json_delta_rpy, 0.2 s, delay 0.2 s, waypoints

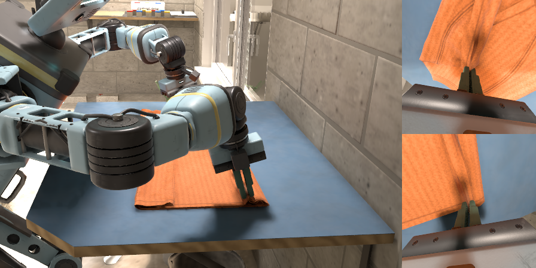R 587 -241 832, 28 1 -96, 96 0 28, 6. L 502 303 845, 23 10 -97, -87 -43 -25, 3. Base. Camera 359 -1126 1302, 13 93 -35, 99 -13 3

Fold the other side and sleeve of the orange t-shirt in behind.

{"right": {"position": {"x": -5.1, "y": 0.9, "z": -4.4}, "rotation": {"roll": -0.2, "pitch": -2.8, "yaw": 0.0}, "grip": 0.07}, "left": {"position": {"x": -16.2, "y": -0.9, "z": -7.5}, "rotation": {"roll": 1.4, "pitch": -2.1, "yaw": 6.8}, "grip": 0.00}, "base": {"forward": -0.3, "left": 0.0, "turn_left": 0.0}}
